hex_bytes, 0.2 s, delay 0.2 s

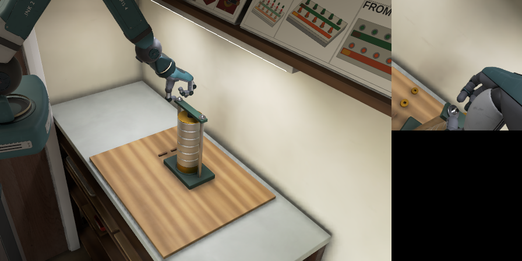R -29 655 1112, 0 100 0, 86 0 51, 17, tips 17 25 106, 17 69 108, 7 44 73. Base. Camera 928, 2 57 82, 100 -3 0

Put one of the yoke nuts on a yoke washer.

8027FE7F3800800800D2C800800800800800800800800800800800800
